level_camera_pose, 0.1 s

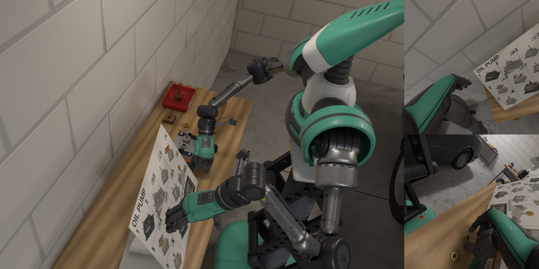R 135 1108 1040, 0 100 0, 2 0 -100, 11, tips 15 28 125, 16 66 126, 6 44 74, -10 40 66, -22 39 60. L 68 790 554, 0 100 0, 100 0 -9, 96, tips 15 12 123, 21 -106 124, 4 -106 125, -13 -107 122, -28 -104 102. Base. Camera 1132, 7 67 74, 99 -11 0
R534777510500600500502500400011t500500500i500500500m500500500r500500500l500500500 L517697388500600500600500491096t500500500i500500500m500500500r500500500l500500500 B500500500

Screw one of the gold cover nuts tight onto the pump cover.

R534779510500600500502500400011r500500499
